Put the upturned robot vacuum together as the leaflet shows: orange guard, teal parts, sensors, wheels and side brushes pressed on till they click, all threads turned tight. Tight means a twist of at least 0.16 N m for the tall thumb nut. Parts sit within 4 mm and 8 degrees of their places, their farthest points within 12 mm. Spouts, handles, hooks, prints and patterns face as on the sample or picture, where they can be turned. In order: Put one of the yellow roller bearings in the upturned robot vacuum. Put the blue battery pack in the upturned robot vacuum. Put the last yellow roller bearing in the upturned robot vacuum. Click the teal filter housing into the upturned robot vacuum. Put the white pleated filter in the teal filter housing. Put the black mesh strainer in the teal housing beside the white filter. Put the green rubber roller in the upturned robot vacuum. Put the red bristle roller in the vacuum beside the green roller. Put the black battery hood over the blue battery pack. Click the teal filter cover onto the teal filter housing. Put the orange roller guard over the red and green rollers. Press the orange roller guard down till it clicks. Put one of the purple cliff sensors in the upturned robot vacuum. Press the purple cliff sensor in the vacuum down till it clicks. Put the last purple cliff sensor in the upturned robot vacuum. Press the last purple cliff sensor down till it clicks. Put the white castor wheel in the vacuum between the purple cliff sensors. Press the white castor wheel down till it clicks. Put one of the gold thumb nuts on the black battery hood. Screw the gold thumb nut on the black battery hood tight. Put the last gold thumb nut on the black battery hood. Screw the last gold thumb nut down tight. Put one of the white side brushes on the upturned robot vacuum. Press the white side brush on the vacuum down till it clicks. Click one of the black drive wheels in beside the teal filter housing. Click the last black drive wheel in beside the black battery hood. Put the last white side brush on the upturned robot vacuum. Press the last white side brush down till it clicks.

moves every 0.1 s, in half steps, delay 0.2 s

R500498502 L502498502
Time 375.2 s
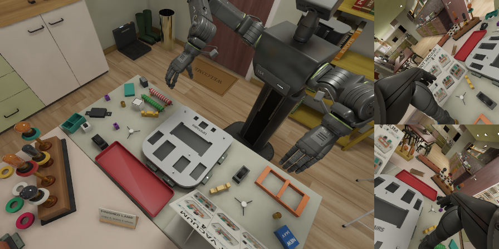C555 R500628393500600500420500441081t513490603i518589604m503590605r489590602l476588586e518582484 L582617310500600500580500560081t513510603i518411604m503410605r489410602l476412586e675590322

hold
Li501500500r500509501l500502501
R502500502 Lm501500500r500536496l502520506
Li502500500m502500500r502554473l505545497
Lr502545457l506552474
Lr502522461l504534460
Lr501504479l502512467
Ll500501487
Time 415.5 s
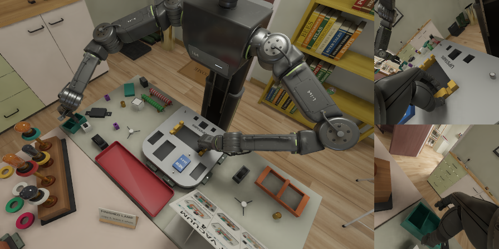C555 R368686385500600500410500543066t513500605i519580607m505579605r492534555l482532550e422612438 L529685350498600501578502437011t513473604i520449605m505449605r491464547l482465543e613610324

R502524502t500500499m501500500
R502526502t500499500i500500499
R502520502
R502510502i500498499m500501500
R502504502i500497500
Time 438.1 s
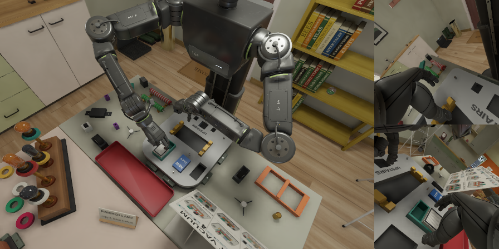C555 R478673352501600501578499437063t513502604i520577605m505577605r492534551l482534547e424596422 L504669384499600501558501419064t513499604i520423605m506423605r492466555l482467550e575624320

R466506624502506500500l500500501
R466510624502506500500
R466510624500506502500e492512638
R464510624500508502500e503514647
R466510624e516516651
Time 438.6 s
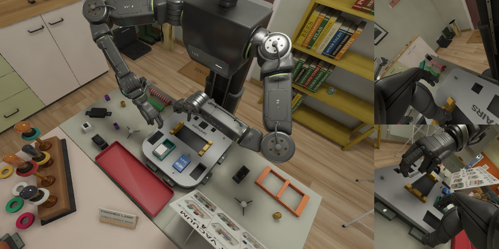C555 R470672377502600501574499433063t513501604i520577605m505577605r492534555l482533550e417592446 L503669384499600500558501419064t513499604i520423605m506423605r492466555l482467550e575624320

R464510624502508500500e530510649
R464510622502506502500
R464510622502508502500
R466510622502506502500
R466510624502506500500
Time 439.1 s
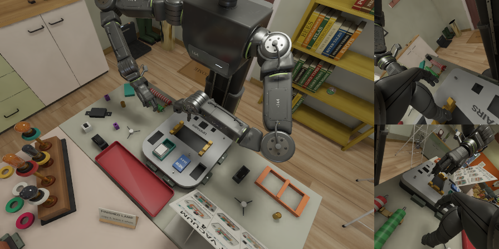C555 R461674403501600500571499429063t513501604i520577605m505577605r492534555l482533550e421594478 L503669385499600500558501419064t513499604i520423605m506423605r492466555l482467550e575624320

R464510624502506500500
R464512626502506502500
R464510624500506502500
R464510624500508502500
R464510622
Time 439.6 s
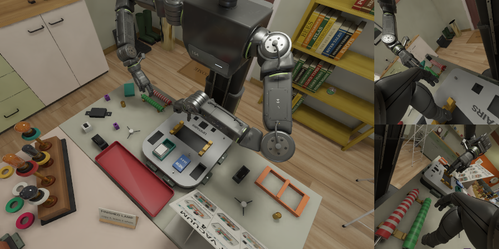C555 R453676429501600500567500426063t513501604i520577605m505577605r492534555l482533550e436591506 L503669385499600500558501419064t513499604i520423605m506423605r492466555l482467550e575624320

R466512613502506502500
R471512603502506500500
R476516582
R484520561
R491522536502502502500
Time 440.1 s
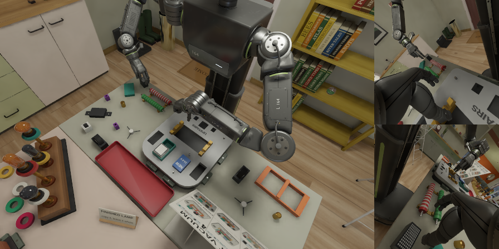C555 R446679454500600500563500422063t513501604i520577605m505577605r492534555l482533550e454587520 L503669385499600500558501419064t513499604i520423605m506423605r492466555l482467550e575624320

R496520517
hold
hold
hold
hold
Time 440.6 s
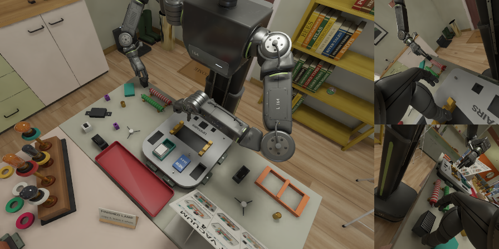C555 R443683462500600500562500421063t513501604i520577605m505577605r492534555l482533550e456587522 L503669385499600500558501419064t513499604i520423605m506423605r492466555l482467550e575624320

hold
hold
R506498497
hold
hold
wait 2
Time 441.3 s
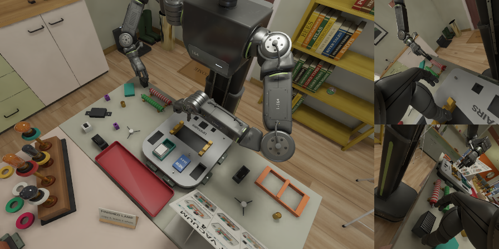C555 R443683462500600500562500421063t513501604i520577605m505577605r492534555l482533550e456587521 L503669385499600500558501419064t513499604i520423605m506423605r492466555l482467550e575624320

R504514499t500506500i500495500m500495500
R504528499498500500500e476506487
R504534499t500506500i500495500m500495500e469504482
R504526499t500505500i500495500m500495500e474502483
R504514499t500505500i500495500m500495500
Rt500505500i500495500m500495500
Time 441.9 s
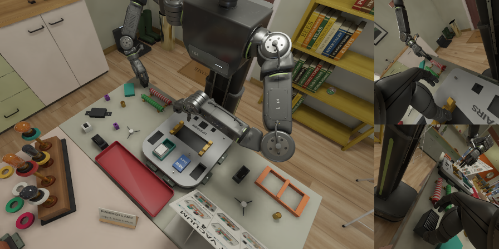C555 R444688461500600500562500421053t513507604i520572605m505572605r492534555l482533550e453588520 L503669385499600500558501419064t513499604i520423605m506423605r492466555l482467550e575624320

Rt500505500i500495500m500495500
Ri500495500m500495500
Rt500502500i500499500m500499500
Rt500509499i500497499m500497499r500500499l500500499
Rt501516498i499494499m500495498r500500497l500500498
Rt501518497i499493499m500493498l501500498
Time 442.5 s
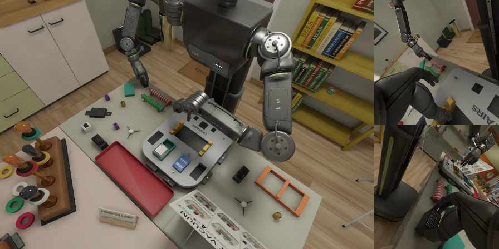C555 R444689461500600500562500421044t513511605i520567605m505567605r492534555l482533550e451588518 L503669385499600500558501419064t513499604i520423605m506423605r492466555l482467550e575624320

R504490499t501518497i499491499m500491498l501500498
R505478495t501517497r500500498l501501498
R510460483r500500498l500500498
R516446466r500500498l500500498
R525434444500498500500
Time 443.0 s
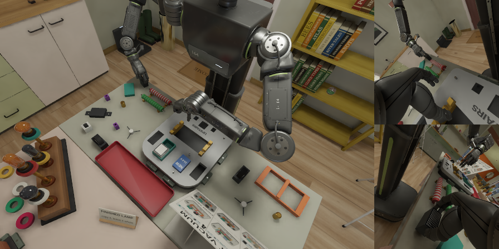C555 R444687461500600500562500421041t513513604i520566605m505566605r492534552l483533547e452588519 L503669385499600500558501419064t513499604i520423605m506423605r492466555l482467550e575624320

R534430423500496500500r500500498l500500498
R542444402500494500500
R548462387500492500500
R551478378500492498500r499501499l500501499
R552482376498492498500
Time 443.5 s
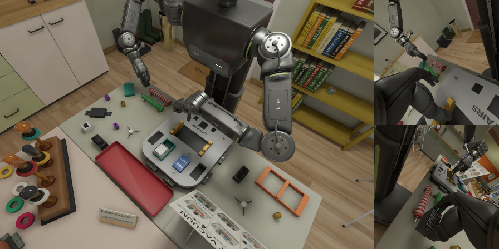C555 R450674446500600500564501423041t513513604i520566605m505566605r492534549l482533544e451584518 L503669385499600500558501419064t513499604i520423605m506423605r492466555l482467550e575624320

R552484376498494498500
R554482376498494500500
R554482376498494500500r500501499l500501499
R552484376498492500500e424536369
R552484376498492500500e435532355
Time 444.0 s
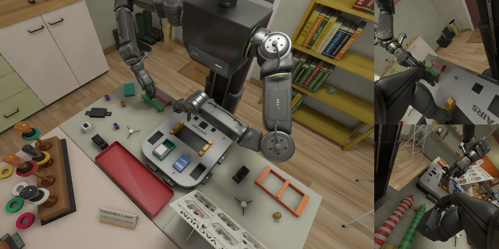C555 R461670420500600501568500427041t513513604i520566605m505566605r491534548l482534544e433591501 L503669385499600500558501419064t513499604i520423605m506423605r492466555l482467550e575624320

R550484376498492500500
R550484376500494500500
R550484376500494500500
R552484376498494500500
R552484376498492500500
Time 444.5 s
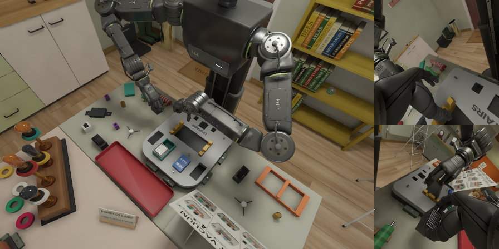C555 R471667393500600500572500431041t513513604i520566605m505566605r492535547l482535543e419598471 L503669384499600500558501419064t513499604i520423605m506423605r492466555l482467550e575624320

R550484376498492500500e511508355
R549486379498492500500
R544490389498494500500
R540498404
R531510425500496502500
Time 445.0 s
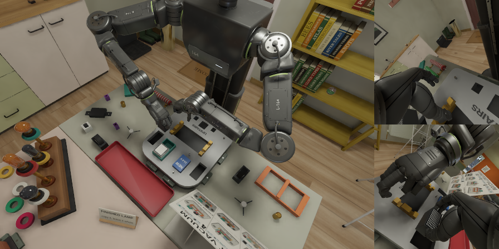C555 R482664366501600500576500435041t513513604i520566605m505566605r492535547l482535543e419602439 L503669384499600500558501419064t513499604i520423605m506423605r492466555l482467550e575624320

R521520445
R510522468
R504520487498500500500
hold
R500506502
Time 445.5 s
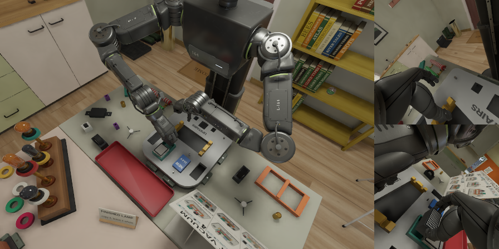C555 R488667352500600501578500437041t513513604i520566605m505566605r492535547l482535543e425604423 L504669384499600500558501419064t513499604i520423605m506423605r492466555l482467550e575624320

hold
R500500502
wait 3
R501498504
hold
R501500504
hold
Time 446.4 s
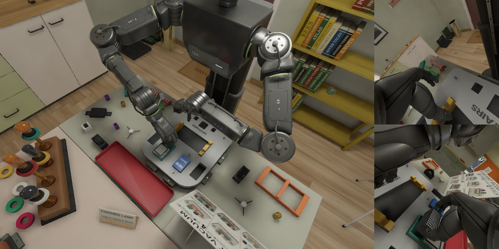C555 R488668352500600500578500437041t513513604i520566605m505566605r492535547l482535543e425605423 L504669384499600500558501419064t513499604i520423605m506423605r492466555l482467550e575624320

hold
R500500502
R499500504502498500500
R499504504
R500508502
R500512502
R500512502
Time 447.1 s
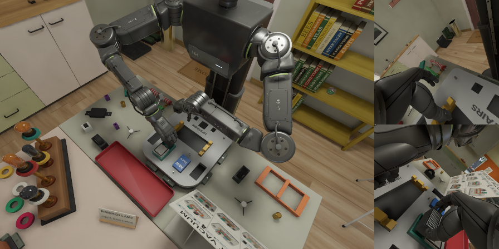C555 R487668352500600501578500437041t513513604i520566605m505566605r492535547l482535543e425606423 L504669384499600500558501419064t513499604i520423605m506423605r492466555l482467550e575624320

R500512502
R500512502
R502514502
R502514502498500502500
R502514502
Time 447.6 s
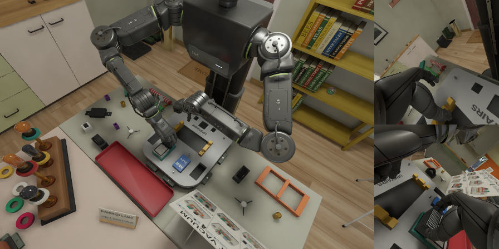C555 R487671353500600501578500438041t513513604i520566605m505566605r492535547l482535543e426607423 L504669384499600500558501419064t513499604i520423605m506423605r492466555l482467550e575624320

R503512504
R503512504
R500512502498500502500e501500496
R500514502
R500514502
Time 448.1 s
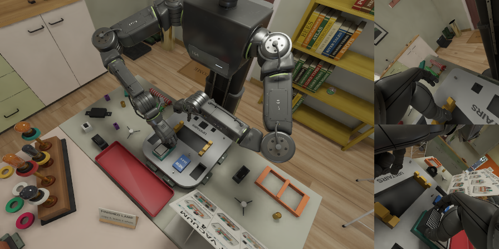C555 R487674353499600500578501438041t513513604i520566605m505566605r492535547l482535543e426609423 L504669384499600500558501419064t513499604i520423605m506423605r492466555l482467550e575624320

R500514502
R500512502498500500500
R500512502
R503512504498500502500
R503514504498500502500
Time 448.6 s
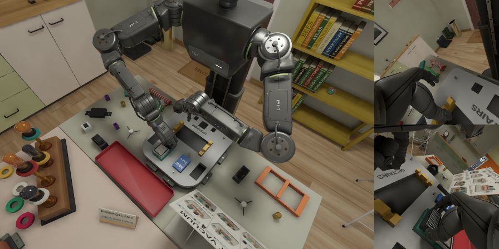C555 R487677352499600500578501438041t513513604i520566605m505566605r492535547l482535543e427610422 L504669384499600500558501419064t513499604i520423605m506423605r492466555l482467550e575624320

R503512504
R500508502
hold
hold
Rt501516497m500492499r500501500
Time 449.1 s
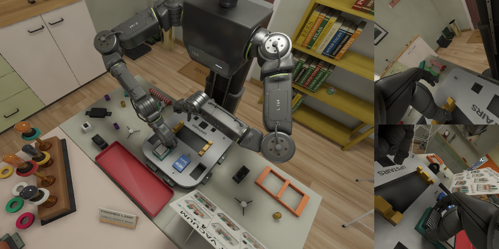C555 R487680353498600499578501438041t513513604i520566605m505566605r492535547l482535543e427611422 L504669384499600500558501419064t513499604i520423605m506423605r492466555l482467550e575624320

Rt500508499i500496500m500496500
Rt500499500i500501500m500500499r500499500
R500498502m500501500r500499500
R500496502t500498500i500502500m500502500
R500492502t500498500i500502500m500502500
R502486502t500497500i500503500m500503500
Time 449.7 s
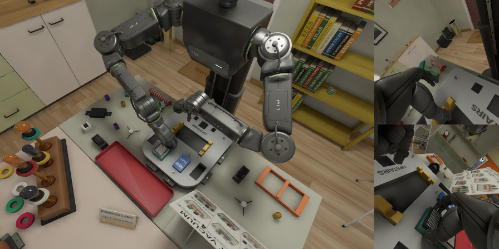C555 R487680353498600499578501438044t513511604i520568605m505568605r492535547l482535543e427611422 L504669384499600500558501419064t513499604i520423605m506423605r492466555l482467550e575624320

R502478502t500495500i500505500m500505500r500499502l500498502
R502470502i500504500m500504500r500499505l500498504
R500466502
R500466502
R502476502r500500502l500501503
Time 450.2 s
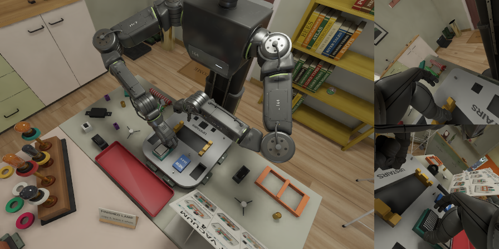C555 R487676353498600499578501438054t513506604i520573605m505573605r492534550l482533545e427610423 L504669384499600500558501419064t513499604i520423605m506423605r492466555l482467550e575624320

Rr500500502
hold
R500498502r500500502
Rr500500502l501499501
B500500501
B498498508
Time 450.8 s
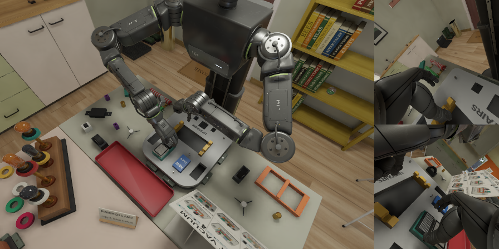C555 R487673353498600499578501438056t513505604i520573605m505573605r492534554l481534549e426608423 L504669384499600500558501419064t513499604i520423605m506423605r492466555l482467550e575624320

B494493523
B490488539
B488484553
B486481563
B484479570
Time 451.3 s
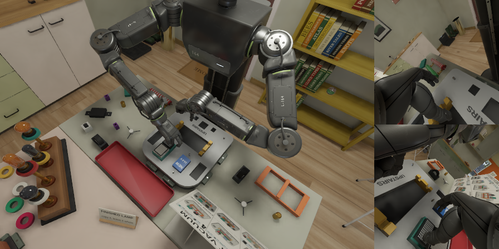C555 R493673352498600498583501444056t513505604i520573605m505573605r492534556l482533550e426608419 L507669385499600501564501423064t513499604i520423605m506423605r492466555l482467550e581624325

B483479572
B484480570
B486481563
B488484552
B491489538
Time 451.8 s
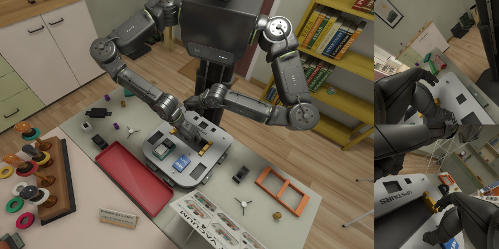C555 R511673355498600498594501466056t513505604i520573605m505573605r492534556l482533550e430608403 L516669390499600500581501442064t513499604i520423605m506423605r492466555l482467550e603624349

B495494522
hold
hold
hold
hold
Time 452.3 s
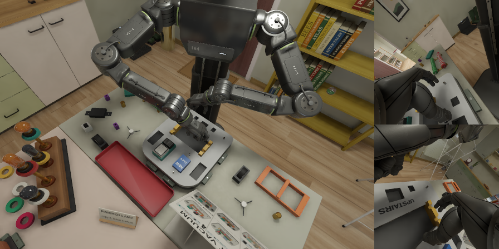C555 R517673357499600498597501476056t513505604i520573605m505573605r492534556l482533550e433608396 L519669393499600500587501450064t513499604i520423605m506423605r492466555l482467550e611624363

hold
R493498511500496500500t500503500i500497500m500498500 L508500499500496500500t500498500i500502500m499502500
R486500520500492500500t500502500i500499500m500499500 L519500491500492500500t500492500i500507500m499508500
R472502536500484500500t500508500i500496500m500496500r500500499 L538502479500484500500t500488500i500511500m500512500
R458502552500476500500t500503500i500497500m500496500r499500500 L556504468500476500500t500488500i500511500m500512500
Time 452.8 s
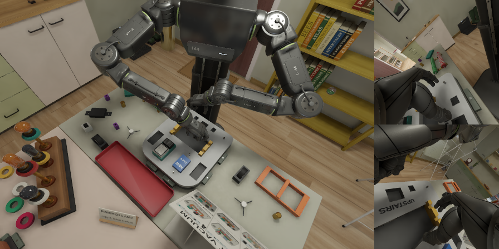C555 R517673357499600498597501476054t513506604i520572605m505573605r492534556l482533550e433607396 L520669392499600500587501451062t513498604i520424605m505424605r492466555l482467550e611624363

R441504572500466500500t500506500i500496500r500500499 L579508453500464500500t500499500i500501500m500501500
R429504588502460500500t500499500i500499500r500500501 L595510441500454500500t500495500i500502500m500502500r500500499l500500499
R420506599502454500500t500499500 L606510432500446498500t499500500i500502500m500502500r500500501l500499500
R417506602502452500500 L607510427500440498500t500496500i500505500m500505500r500500501l500500501
R417508602502452500500 L605510424498436498500t500499500i500502500m500501500l500500501
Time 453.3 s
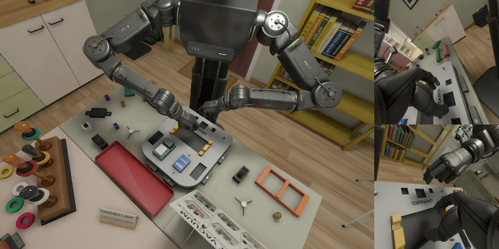C555 R506673371499600497600501498045t513511604i520568605m505569605r492534555l482533550e424606404 L535670383499600500596501473042t513487605i520433606m505434605r492466555l482467550e628619371

R417508602502452500500e456486576 L603510424498432498500t501493499i500503499m500503499r500500499l500500499
R416512600502452500500e461484574 L599510422500430498500t500498500i500502500m500501500r500500499l500500499
R416518600502452502500 L593510423500428500500t500497500i500503500m500502500
R416524600504452501500 L587510424500428500500t500492498i500505499m500505499r500500498l500500499
R418526599504452501500 L583510427498428500500t500501500i500501500m500500501r500500501l500500501
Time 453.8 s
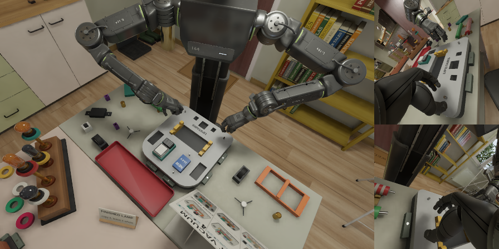C555 R488676392501600497594500533046t513510604i520569605m505569605r492534556l482533550e413604422 L557673366500600500598500522032t513483604i520438605m505438605r492466555l482467549e647606387

R416526600504452501500 L577510427500428498500t500502500i500499500m500499500r500500501
R418526599502454502500 L573510430500428498500r500500501
R425524592502456502500 L570510430500426498500
R434522581502462502500 L566510431498426500500
R448522565502468502500 L562510431498426500500
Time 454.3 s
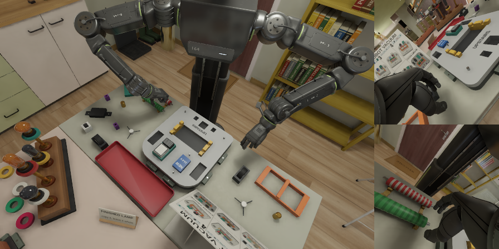C555 R470681413501600499577500563046t513510604i520569605m505569605r492534556l482533550e407602439 L575675350500600501572500569031t513483604i520439605m505439605r492466556l482467550e653599395

R460524548502478502500 L560510432498426500500
R476524529500486502500 L556510432500426498500
R488520514 L554510432500426498500
R497512504 L552510435500426498500
L550510437498428500500e478528471
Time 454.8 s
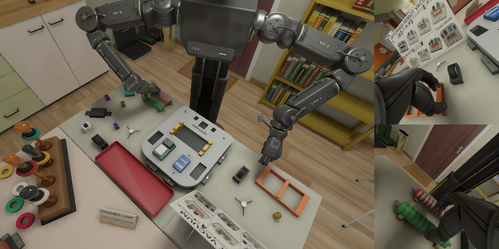C555 R461686424500600500564500577046t513510604i520569605m505569605r492534556l482533550e406601448 L588677335500600501525499597032t513483604i520439605m505439605r492466556l482467550e653600394

L548510437498428500500e476530469
L544510438498428500500e469534462
L542510438500426498500
L540510438500426498500
L535510445500432498500
